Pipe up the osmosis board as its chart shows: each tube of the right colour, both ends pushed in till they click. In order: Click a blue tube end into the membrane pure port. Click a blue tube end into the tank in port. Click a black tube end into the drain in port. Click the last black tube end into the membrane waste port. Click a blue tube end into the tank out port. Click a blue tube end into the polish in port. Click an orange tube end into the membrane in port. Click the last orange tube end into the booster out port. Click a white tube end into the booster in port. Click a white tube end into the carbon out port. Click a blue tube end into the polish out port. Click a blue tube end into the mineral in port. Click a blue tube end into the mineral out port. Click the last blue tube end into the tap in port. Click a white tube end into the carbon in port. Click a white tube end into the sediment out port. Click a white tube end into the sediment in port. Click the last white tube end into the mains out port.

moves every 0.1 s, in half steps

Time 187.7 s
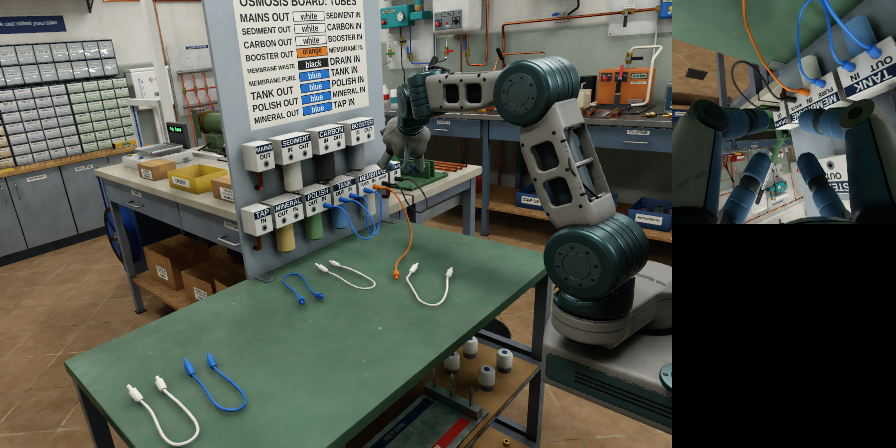C520 R535571552495563578439436547045t500468658i532500657m500532658r468500658e575524442

R493516472503468439500
R491520471498470442500
R489530464481478453500
R486542461463488467500
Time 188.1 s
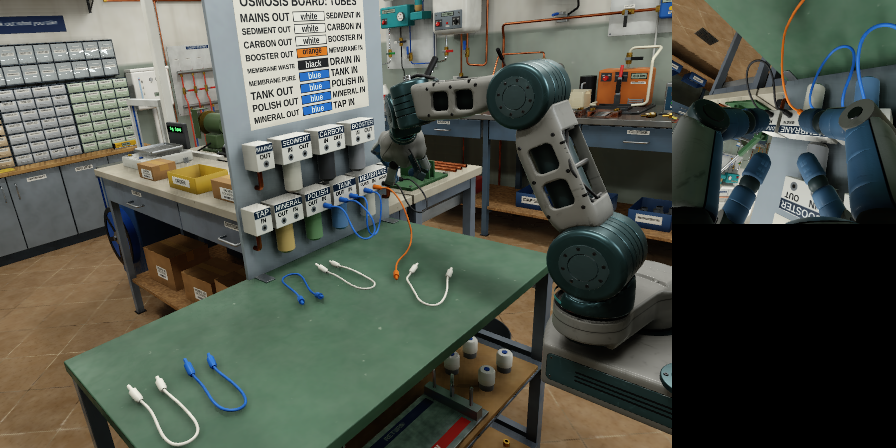C520 R534576545504566575411469533045t500468658i532500657m500532658r468500658e570525441

R485550465446504489500
R487552470439516505500
R487554476434522512500
R488554481434522512500
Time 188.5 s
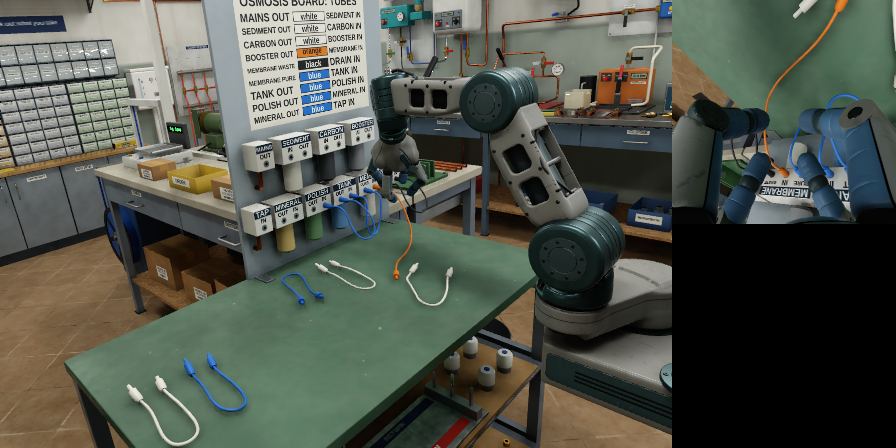C520 R531587537509590542413487548045t500468658i532500657m500532658r468500658e563528454

R488554485432522512500
R491556488432524512500
R493556491433522510500
R493556491435520510500
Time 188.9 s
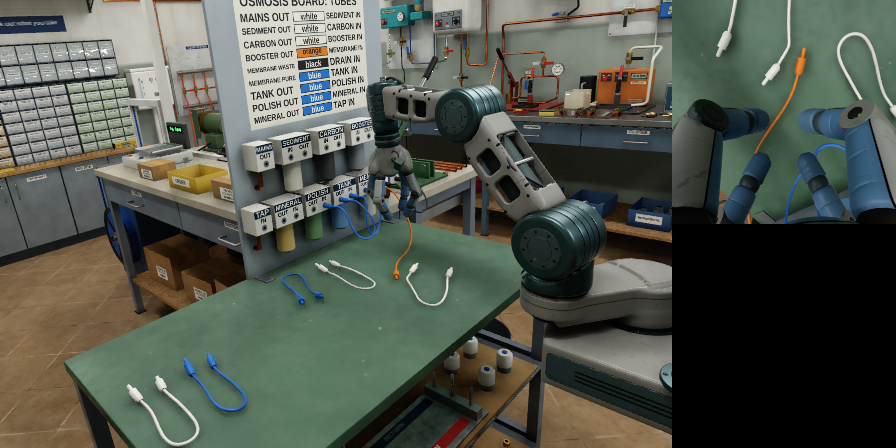C520 R528599533506600495422508562045t500468658i532500657m500532658r468500658e557537475

R493560491437518509500e475602612
R494568494440516506500
R493568495457510501500
R496560494475502498500
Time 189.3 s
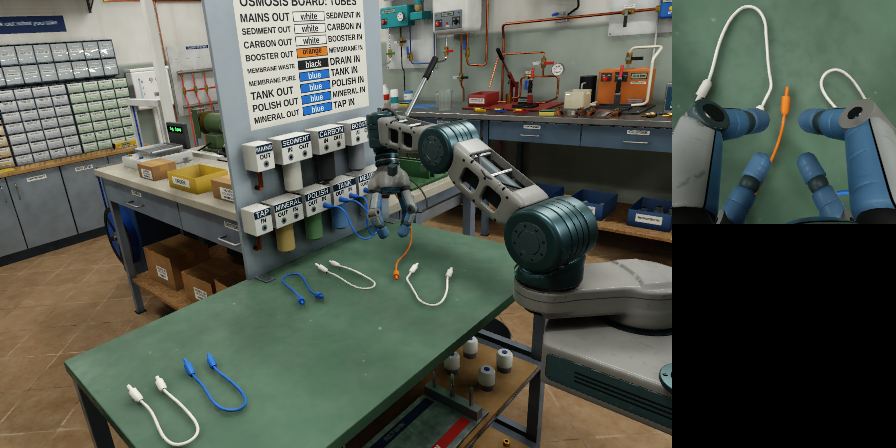C520 R527613530500590457428530563045t500468658i532500657m500532658r468500658e553555495

R496536492
R500514500496500499500
hold
R502500501
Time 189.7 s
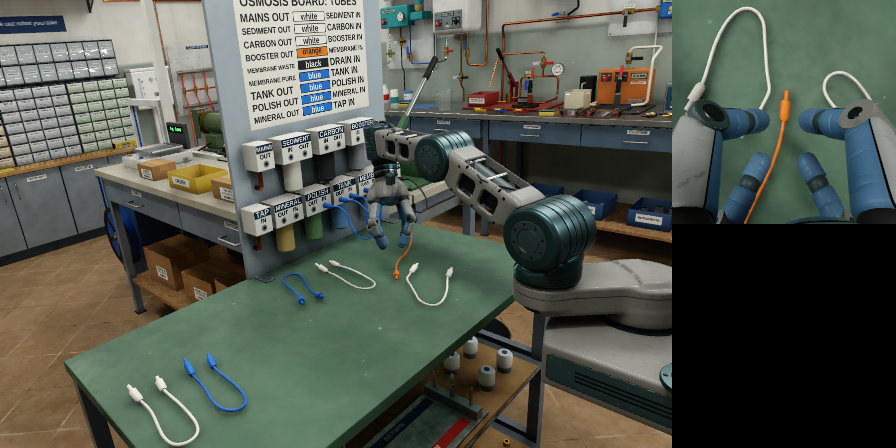C520 R526617530502588453428534561045t500468658i532500657m500532658r468500658e552559497

R499502496t500505500i495500500m500495500r505500500
R503514486497500501500
R505528474493500502500t500505500m500495500r505500500
R506540472491500501500t500502499i498500499m500497499r503500499
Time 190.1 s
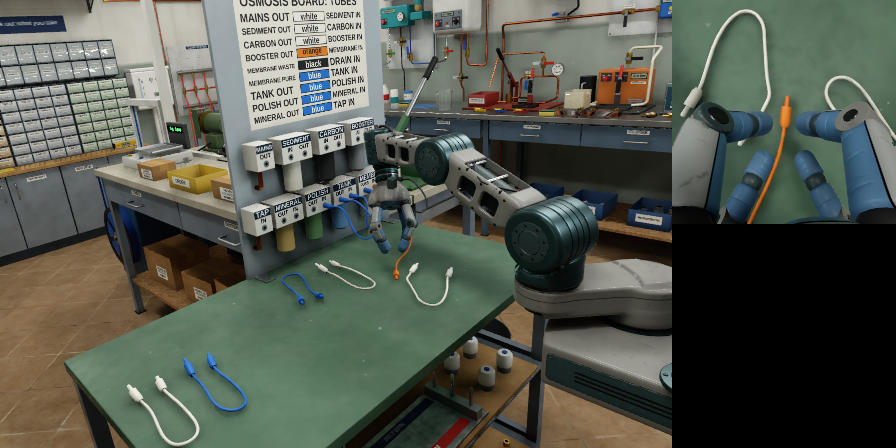C520 R527620527501587451428535560036t500473658i528500657m500528658r472500658e551561495

R504546478491498501500t500505498i493500498m500492497r508500497
R503548486t500502499i498500499m500497499r503500499
R503542492t500504499i494500498m500493498r507500498
R501528498t500502501i498500501m500499501r501500501
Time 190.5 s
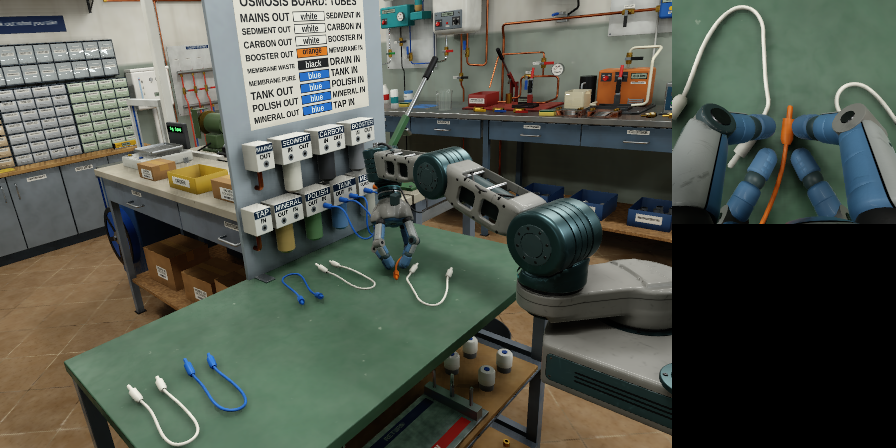C520 R527630523501585447427537558027t500476656i524500656m500523656r477500656e550568495

R501514503m500499502r501500502
R501506504t500502501i499500502m500499502r500500502
R501508504t500504501i497500501m500499502r501500502
R501508504t500504500i496500500m500498501r502500501
